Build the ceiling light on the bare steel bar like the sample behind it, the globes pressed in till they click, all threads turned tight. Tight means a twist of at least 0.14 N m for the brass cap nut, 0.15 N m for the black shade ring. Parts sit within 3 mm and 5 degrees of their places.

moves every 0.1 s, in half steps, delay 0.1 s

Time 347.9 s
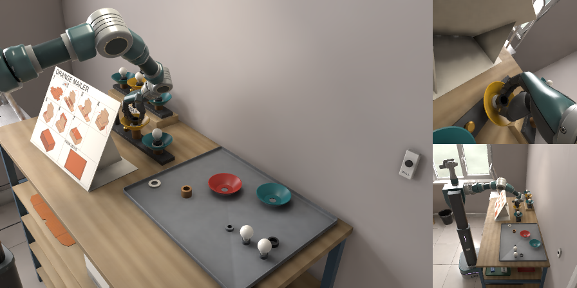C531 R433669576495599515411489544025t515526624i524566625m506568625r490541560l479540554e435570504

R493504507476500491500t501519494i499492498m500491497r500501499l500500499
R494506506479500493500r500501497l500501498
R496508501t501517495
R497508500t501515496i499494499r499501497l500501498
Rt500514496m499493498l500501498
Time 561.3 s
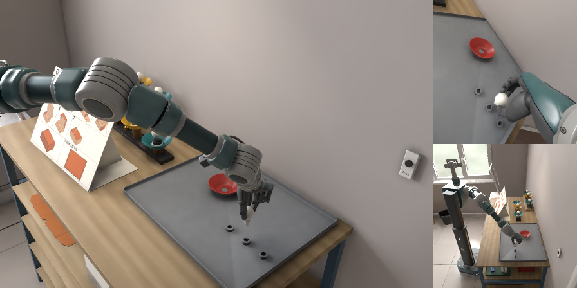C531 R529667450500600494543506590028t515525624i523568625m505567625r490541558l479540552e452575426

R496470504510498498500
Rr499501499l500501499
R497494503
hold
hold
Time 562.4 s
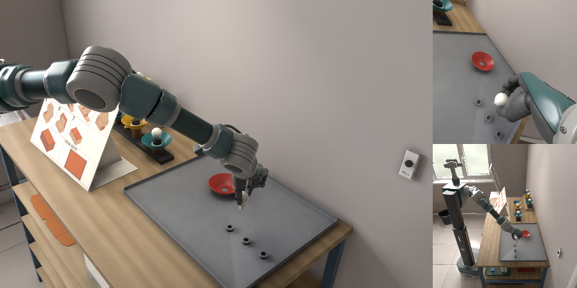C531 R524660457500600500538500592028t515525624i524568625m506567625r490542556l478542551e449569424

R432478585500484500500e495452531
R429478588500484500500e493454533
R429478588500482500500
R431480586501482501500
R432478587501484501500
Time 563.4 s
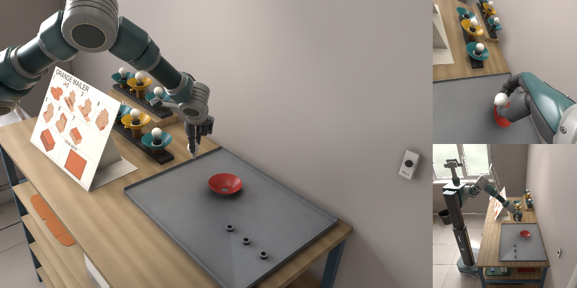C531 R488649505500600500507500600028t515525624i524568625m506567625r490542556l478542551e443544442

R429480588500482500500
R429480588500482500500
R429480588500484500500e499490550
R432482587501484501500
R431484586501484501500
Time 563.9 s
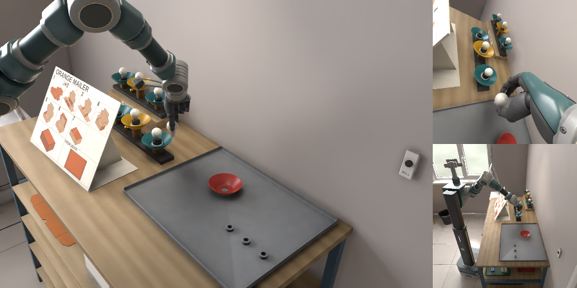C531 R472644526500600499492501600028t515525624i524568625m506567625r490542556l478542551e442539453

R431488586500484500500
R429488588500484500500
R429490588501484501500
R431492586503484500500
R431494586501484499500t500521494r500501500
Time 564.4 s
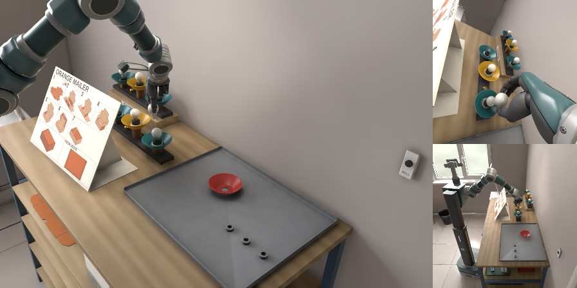C531 R454641549500600500478500597028t515525624i524568625m506567625r490542556l478542551e440537469

R431494586500484500500
R431496586501484501500
R431498586501486501500
R432502585501486501500
R431506583501484499500
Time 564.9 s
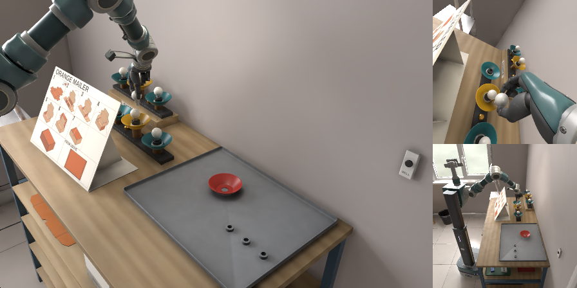C531 R436640573500600499464501593028t514525624i524568625m506567625r490543556l478542551e435538488

R432518582503484500500
R434530580501486501500
R441544576501486501500
R443552570503486500500
R450556560503488500500t503521494
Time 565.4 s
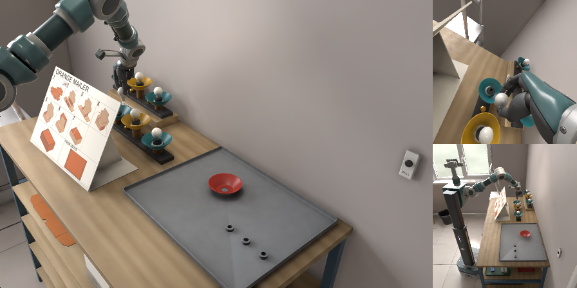C531 R419648595500600499451501587028t514525624i524568625m506567625r490543556l478542551e429548509

R458554552503490500500
R471540536
R482524519501496499500
R490508507
R496500499501498501500
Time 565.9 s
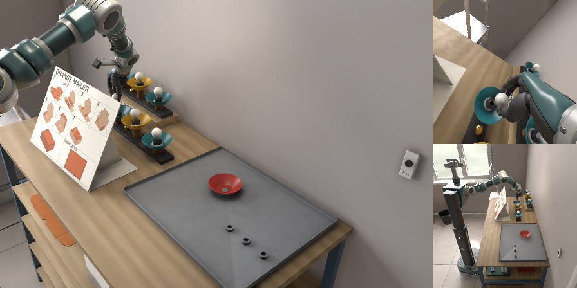C531 R410660606500600499445501584028t514524624i524568625m506567625r490543556l478542551e425560522

hold
hold
hold
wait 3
R500496494
R501496493
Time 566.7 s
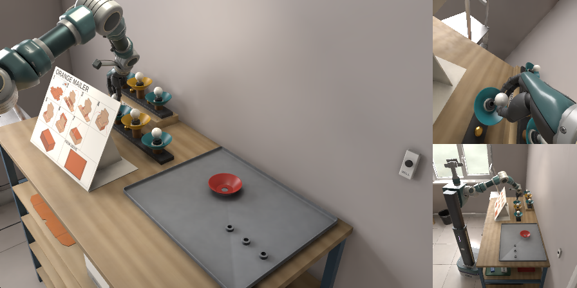C531 R410660606500600500445500583028t514524624i524568625m506567625r490543556l478542551e425561522

hold
R500498494
hold
hold
R499504499493500502500
R500510503482500505500
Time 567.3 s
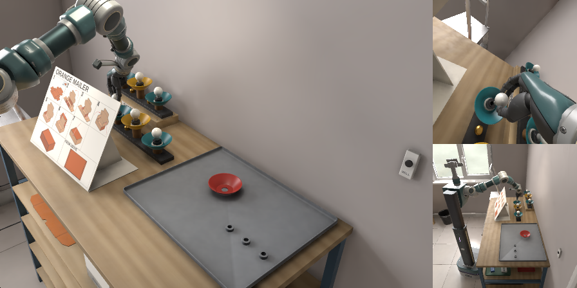C531 R410659605500600500445500583028t514524624i524568625m506567625r490543556l478542551e425561521

R503514508475500506500
R502518510473500508500
R500520506480500506500
R500518500
R500510497497502500500
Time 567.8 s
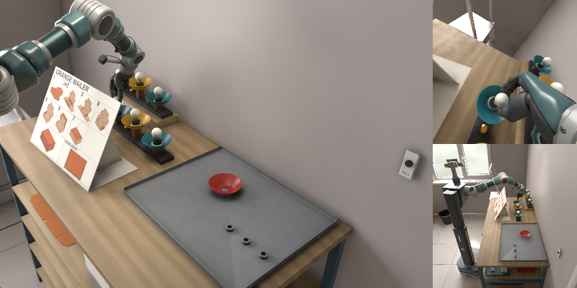C531 R410664607495598480444513582028t514524624i524568625m506567625r490543556l478542551e417568530

R500502500500502500500
R499502499504500499500
R499502496510498498500
R498500490520500497500
R498498484527500495500
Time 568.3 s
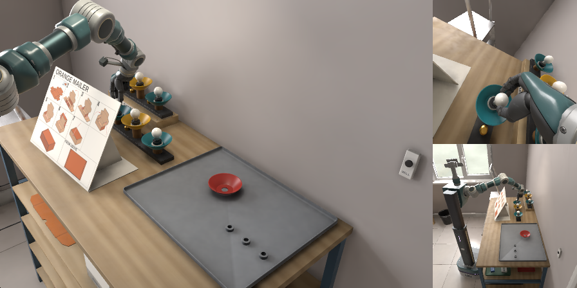C531 R410666608495598482445512582028t515524624i524568625m506567625r490543556l478542551e418570530

R497500483521500495500
R496504487511500497500
hold
hold
hold
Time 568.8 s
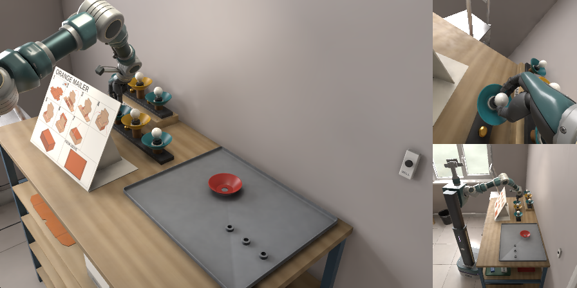C531 R410667606498600496445502584028t515524624i524568625m506567625r490543556l478542551e425567525

hold
R499500496t502531489i498483495m500485494
R499502496t502526492i498486496m500487495
Rt500509498i499495499m500496499
Rt500499500i500501500m500501500
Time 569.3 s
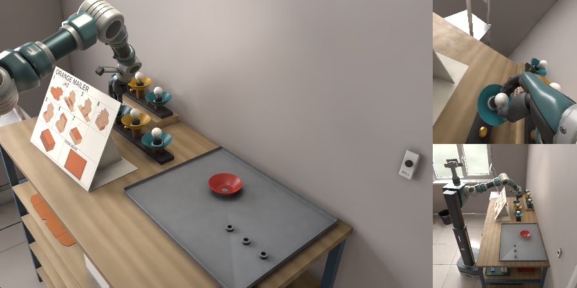C531 R410667606497600496445502583028t514524624i524568625m506567625r490543556l478542551e425567525

Rt500499500i500502500m500502500
Rt500499500i500503500m500502500
Rt500498500i500503500m500503500
Rt500498500i500503500m500503500
Rt500498500
R499496496i500501500m500502500r500500503l500499501
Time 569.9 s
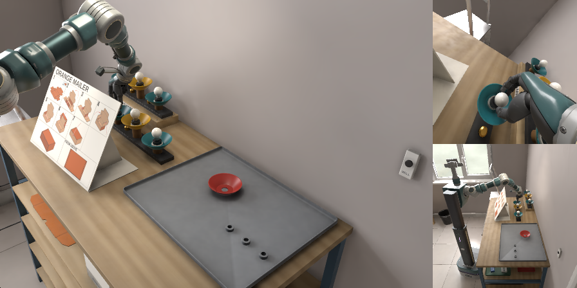C531 R410668606497600496445502583035t514521624i524572625m506571625r490543556l478542551e425567525

R497488494501500499500r500499504l501498505
R497478494506500497500t501504500i500498500m501497500r500497510l501498509
R497470494506500497500t501506500i500496500m501495500
R498470493504500496500
R497480494503500497500t500505500i500496500m500495500
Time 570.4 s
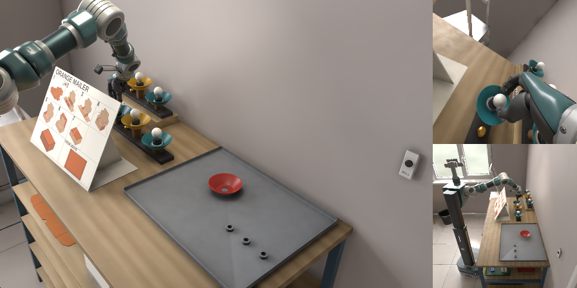C531 R410664605499600499445500584033t515523624i524571625m506570625r490540565l479539559e425564523

Rt500504500i500496500m500496500
Ri500496500
R500498497t500505499i499498500m500497499r500500499l500500499
Rt502525491i498489497m499488495r500501498l500500498
Rt500503500i500496500m500496500r500501500l500499500
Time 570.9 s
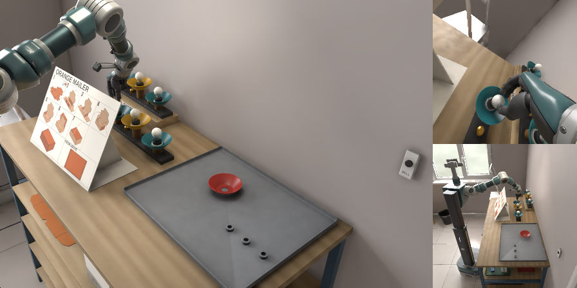C531 R410662605500600500445500584021t515529624i524565625m507564625r490540566l479539560e425562522

Rt499499502m500498502r500500501l501500501
Rt499492504i501500502m500500503
Rt500499502i500497501
Rt500502500i500496500
Rt502522492i498490496m499489495r500500498l500500498
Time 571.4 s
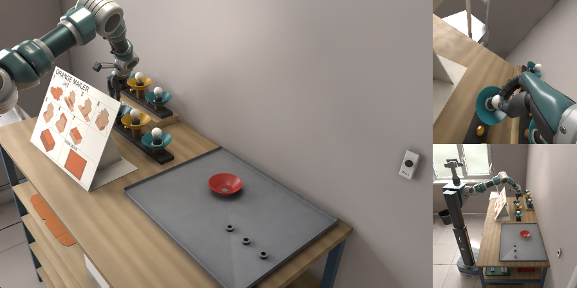C531 R410662605500600500445500584009t515535624i524560626m506558625r490540566l479539560e425562522

Rt500501500i500499500m500499500r500500499l500500499
R499504496m501502501
R499512496r500500501l500500501
R499518496
R500524494m500505503
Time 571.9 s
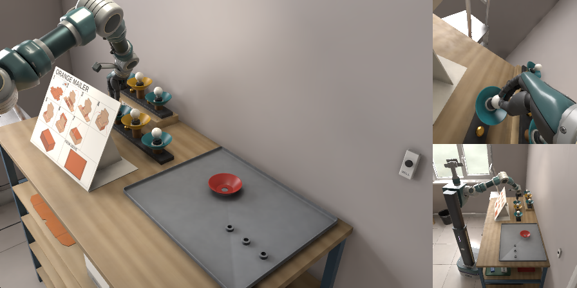C531 R410662606500600500445500584002t515538624i524557626m506553623r490540565l479539559e425563523

R501530493m500506503
R501536493m500507504
R503538494t500499500m501508504
Rm501509506
Rm501510507
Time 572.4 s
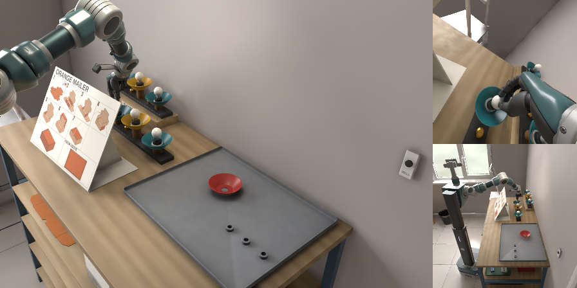C531 R410663606500600502445499584005t515535625i524557626m506552622r490540566l479539560e425564524

Rm501512507
R501532490t500502500m501513508
R501524490m501514508
R503516491t500499500i500503500m501519508
R501508493t500494500i500507500m500525508
R500502494t500497500i500502500m500522508
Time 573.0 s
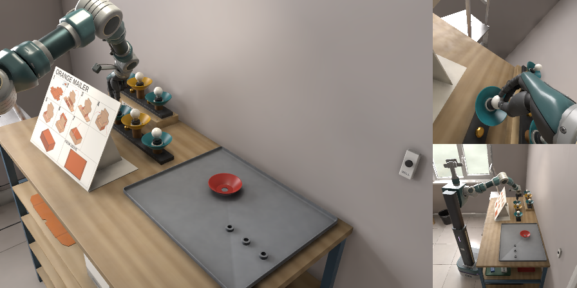C531 R410663606500600501445499583004t515536624i524558626m506553622r490540566l479539560e425564523

R496500493t500491500i500506500m500519503
Rt500487500i500511500m500502497
Rt501483499i500513500m500500496
Rt500491500i500509500m500497497
Rt500498500i500503500
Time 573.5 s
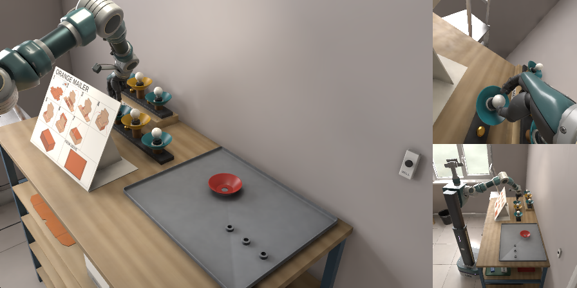C531 R410663605500600500445500584037t515521624i524571626m506575627r490540566l479539560e425563523

R500500497m500499499
R500506497
R499514496t500501500
R499520496
R499518496
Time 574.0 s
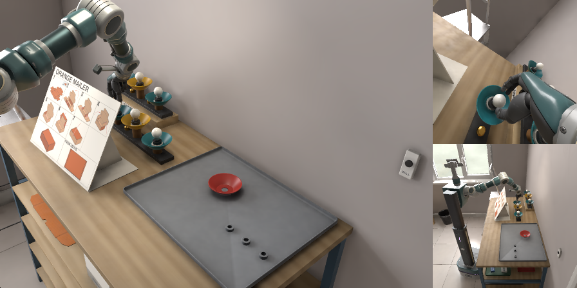C531 R410665605500600500445500584040t515519624i524574626m506574625r490540566l479539560e425564523

R500510497
hold
hold
Rt500503500i500497500m500497500
Rt500505500i500494500m500495500
Rm500495500
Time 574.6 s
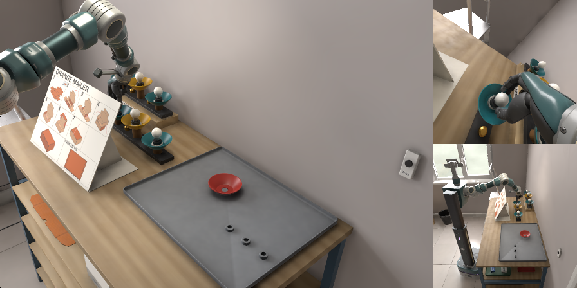C531 R410667605500600500445500584039t515520624i524573626m506573625r490540566l479539560e426566524

Rt500504500i500495500m500495500
Rt500501500i500498500m500499500
Rt500509498i499494498m500496498r500500499l500500499
Rt501518495i499491497m500492497r500500497l501500497
Rt502523493i498488496m500489496
Rr500500497
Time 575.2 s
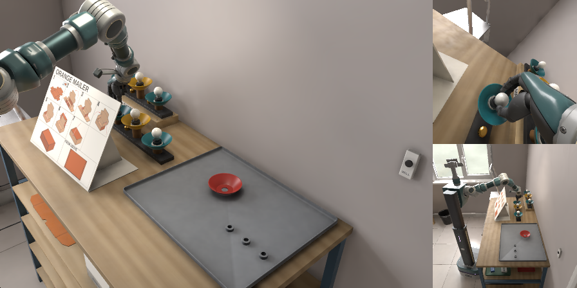C531 R410668605500600500445500584029t515525624i524569625m506569625r490540564l479539558e426566524

R499496496i498487497r500500497l501500498
R499494496m499489496l501500498
Rr500500497l500500498
R499492496r500500497l500500498
hold
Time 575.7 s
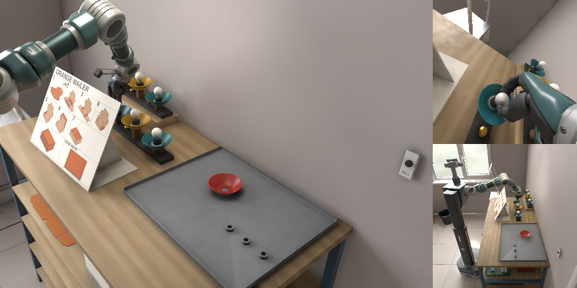C531 R410667605500600500445500584028t515525624i524569626m506569625r490540560l479539555e426566523

Rr500501497l500501498
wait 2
R499496496t501511497i499493498m500495498
R499498496t500501500i500499500m500499500r500499501l500499501
Rt500499500i500501500m500501500
R499498496t500499500i500502500m500502500
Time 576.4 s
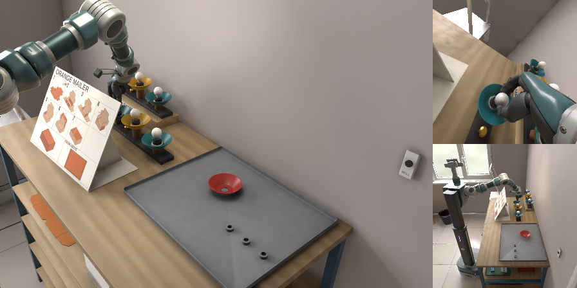C531 R410667605500600500445500584030t515524624i524569626m506569625r490540557l478540553e426566523

Rt500498500i500502500m500502500
Rt500498500i500503500m500503500
Rt500495500i500505500m500505500r500500502l501500502
Rl501499502
Rr500501505l500500505
R499494496m501501500l500500504
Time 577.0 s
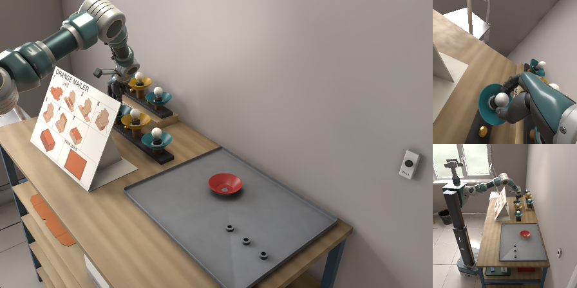C531 R410667605500600500445500584042t515519624i524576626m506576625r490540560l479539555e426566524

R499486496r500500502
R499472496r500500502l500500502
R499452496r500500502
R497436494t500496500i500503500m500504500
R494426486t500490500i500509500m500509500
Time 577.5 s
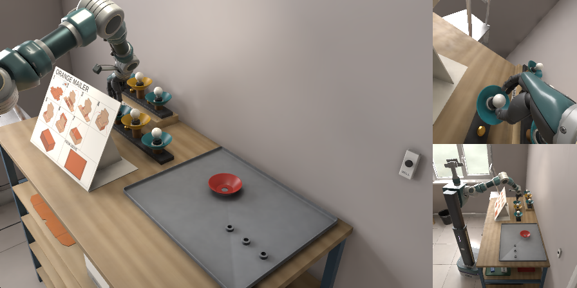C531 R410662605500600500445500584043t515518624i524576626m507576625r490540565l478539559e425562522

R491420478t500485500i500514500m500514500r500500501
R488412469500498500500t500483500i500517500m500517500e494440463
R485408463t500482500i500517500m500518500e491438458
R485406461t500484499i500515499m500517500e484434454
R485408461i500509498e479438455
